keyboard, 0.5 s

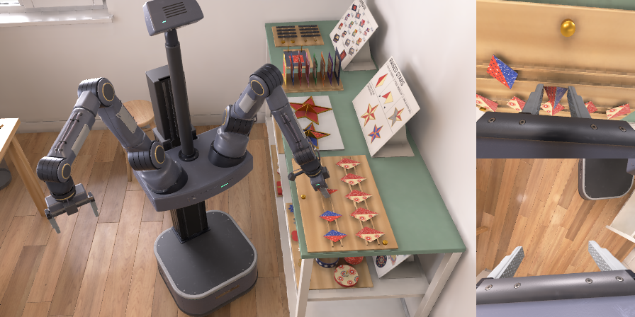R -537 1064 869, 0 100 0, 86 0 51, 110. L 307 1301 1190, 44 90 0, -1 0 100, 40. Base. Camera 1355, -2 68 73, 100 3 0

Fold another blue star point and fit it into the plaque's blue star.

L> a2 r39 w95 i2 e19 j10 x20
